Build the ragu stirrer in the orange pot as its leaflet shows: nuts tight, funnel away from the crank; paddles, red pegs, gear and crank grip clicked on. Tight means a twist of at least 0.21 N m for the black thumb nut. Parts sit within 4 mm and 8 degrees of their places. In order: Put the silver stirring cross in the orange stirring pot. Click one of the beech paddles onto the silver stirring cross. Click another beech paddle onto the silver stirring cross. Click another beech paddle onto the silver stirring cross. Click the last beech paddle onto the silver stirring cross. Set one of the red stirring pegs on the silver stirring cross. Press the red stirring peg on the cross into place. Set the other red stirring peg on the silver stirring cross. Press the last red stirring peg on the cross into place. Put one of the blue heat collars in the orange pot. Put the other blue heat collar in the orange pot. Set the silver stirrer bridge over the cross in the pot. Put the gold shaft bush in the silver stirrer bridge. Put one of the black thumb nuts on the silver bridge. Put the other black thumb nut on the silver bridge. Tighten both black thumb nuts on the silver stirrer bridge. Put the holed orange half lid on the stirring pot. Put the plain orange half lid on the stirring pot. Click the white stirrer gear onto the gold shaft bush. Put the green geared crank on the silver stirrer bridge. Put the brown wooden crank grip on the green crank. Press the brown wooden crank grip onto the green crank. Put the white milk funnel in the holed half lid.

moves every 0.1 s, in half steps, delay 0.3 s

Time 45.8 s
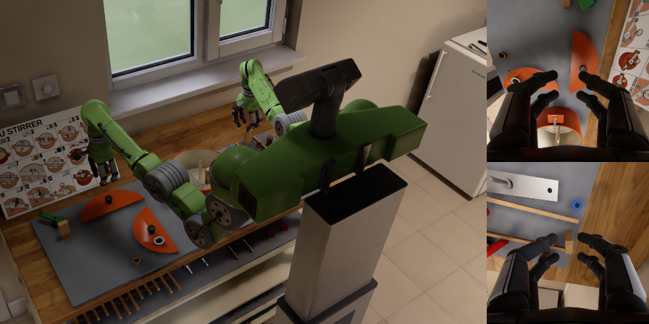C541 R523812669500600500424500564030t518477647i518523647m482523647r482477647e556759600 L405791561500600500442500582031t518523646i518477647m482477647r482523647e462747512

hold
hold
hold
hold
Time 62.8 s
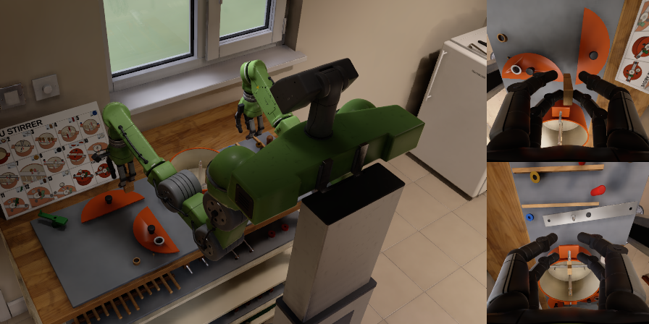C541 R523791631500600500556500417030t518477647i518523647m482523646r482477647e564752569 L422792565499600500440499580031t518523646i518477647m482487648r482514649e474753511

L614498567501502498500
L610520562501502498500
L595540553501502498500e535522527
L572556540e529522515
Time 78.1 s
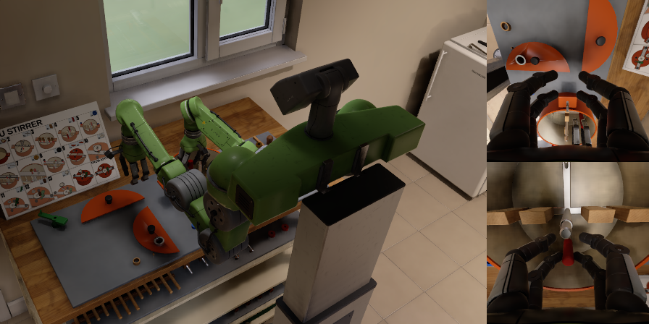C541 R474820612500600500418500443034t518475647i518525647m482515649r482485649e535775568 L429791565499600500443500582031t518523646i518477647m482477647r482523647e478751509

hold
hold
hold
R504500498
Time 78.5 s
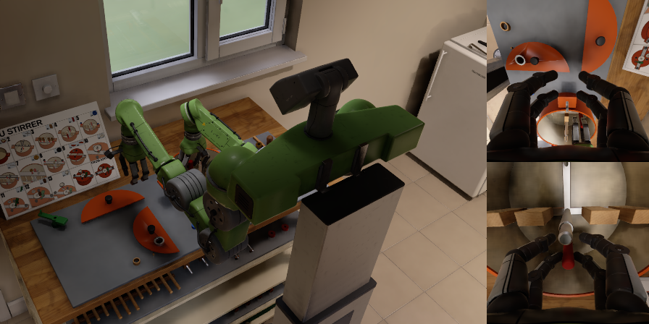C541 R474821612500600500418500443034t518475647i518525647m482515649r482485649e536776568 L429792565499600500443500582031t518523646i518477647m482477647r482523647e478751509

R504498498
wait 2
Rm500511500r500489500
hold
Rm500511499r500489499
hold
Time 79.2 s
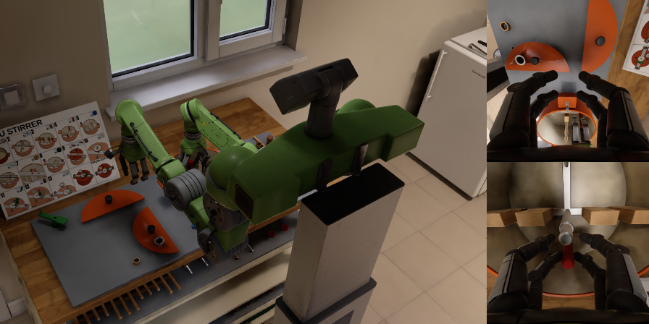C541 R474821612500600500418500443034t518475647i518525647m482516649r482485649e536776568 L429792565499600500443500582031t518523646i518477647m482477647r482523647e478751509

Rm500501499r500499499
Rm500498499r500501499
Rm500498499r500502499
hold
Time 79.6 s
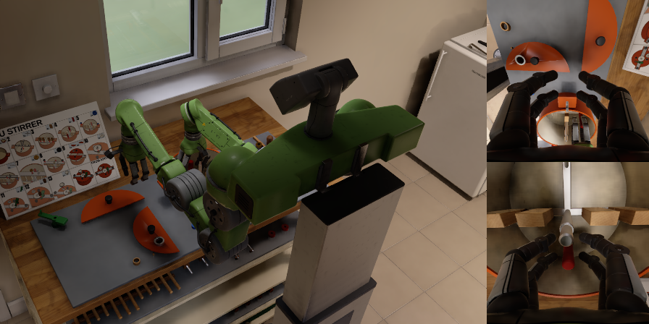C541 R474821612500600500418500443034t518475647i518525647m482525648r482475648e536776568 L429792565499600500443500582031t518523646i518477647m482477647r482523647e478751509

hold
R503478499r500500499
R503460499
R504458498
R505466496
R504478498
R503492499500500500500
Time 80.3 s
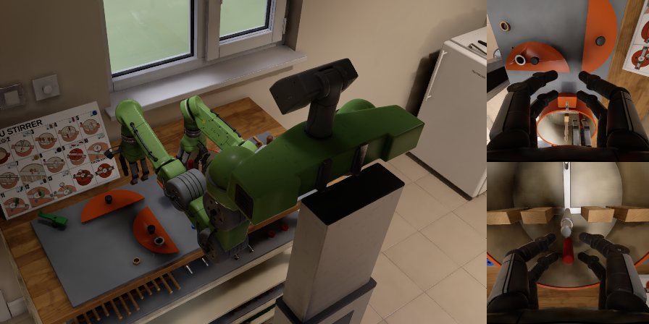C541 R474817612500600500418500443034t518475647i518525647m482524647r482476647e535774568 L429792565499600500443500582031t518523646i518477647m482477647r482523647e478751509

hold
hold
R504498498m500492499r500510500
Rm500490501r500509502
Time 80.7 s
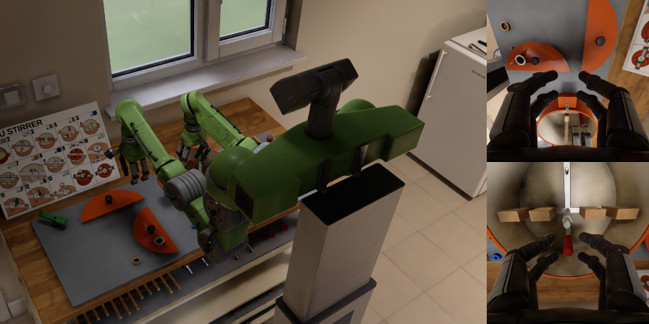C541 R474812611500600500418500443034t518475647i518525647m482524647r482475646e535772569 L429792565499600500443500582031t518523646i518477647m482477647r482523647e478751509

Rm500490500r500509501
Rm500489500r500511500
Rm500492499
Rr500506499
hold
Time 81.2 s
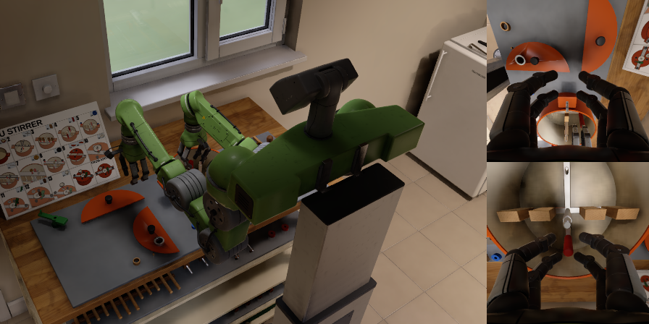C541 R474812611500600500418500443034t518475647i518525647m482516648r482483648e535772569 L429792565499600500443500582031t518523646i518477647m482477647r482523647e478751509

hold
hold
R503502499
R503506499
R504510498
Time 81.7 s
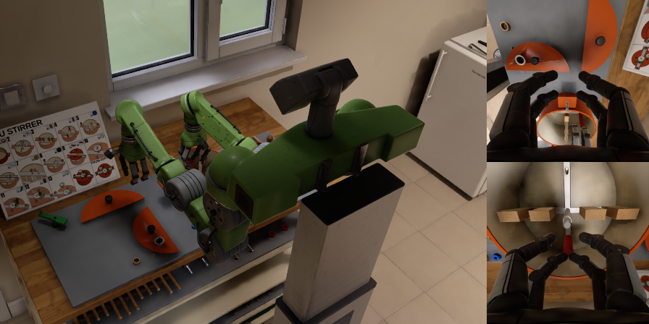C541 R474813611500600500418500443034t518475647i518525647m482509647r482492647e535772569 L429792565499600500443500582031t518523646i518477647m482477647r482523647e478751509

R504512498m500499500
R506516499
R506518499m500498500
hold
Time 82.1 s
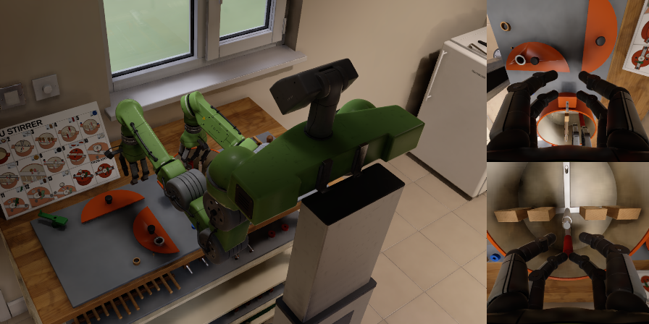C541 R474813611500600500418500443034t518475647i518525647m482509647r482492647e535773569 L429791565499600500443500582031t518523646i518477647m482477647r482523647e478751509

Rr500501500
Rm500498500
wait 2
R506506499
R506498499
R504492498m500499500
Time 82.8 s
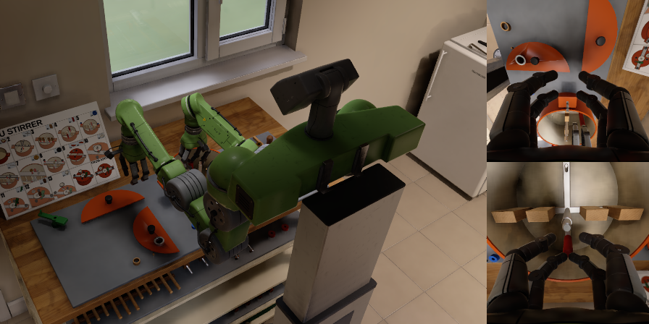C541 R474814611499600501418500443034t518475647i518525647m482508647r482491646e535774568 L429791565499600500443500582031t518523646i518477647m482477647r482523647e478751509

R504486498m500500499
R504486498m500501500
hold
hold
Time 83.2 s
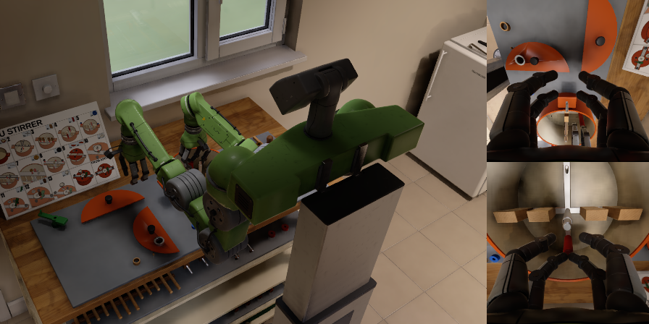C541 R474814611500600500418500443034t518475647i518525647m482507647r482492647e535773568 L429792565499600500443500582031t518523646i518477647m482477647r482523647e478752509

hold
hold
R503482499m500516500r500483500
R506462502500498500500m500517500
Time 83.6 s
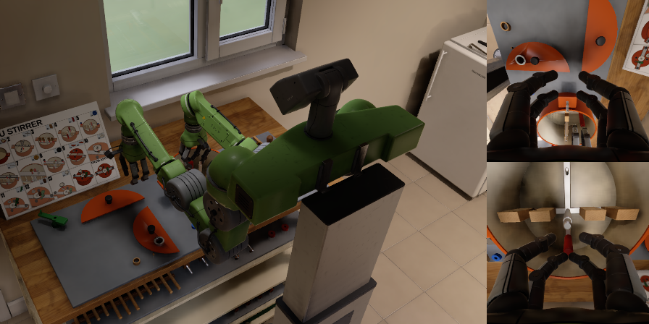C541 R474812611500600500418500443034t518475647i518525647m482508647r482492647e535772569 L429791565499600500443500582031t518523646i518477647m482477647r482523647e478751509

R517434504500492500500
R532418507500482500500
R553430515500466500500
R573458524500450500500r500499500
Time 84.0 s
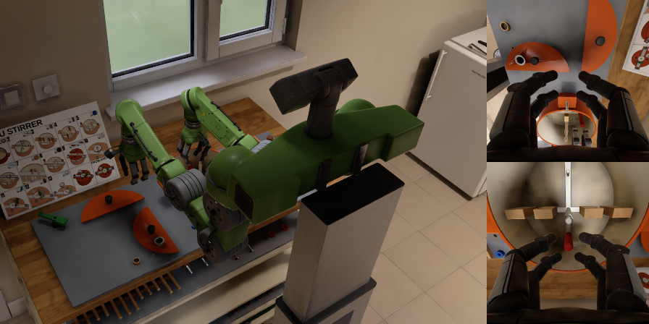C541 R475807612500600500419500442034t518475647i518525647m482521647r482479647e535770569 L429792565499600500443500582031t518523646i518477647m482477647r482523647e478751509

R598482534498434499500
R618496540499422497500
R627504544501414498500
R627506544499412497500
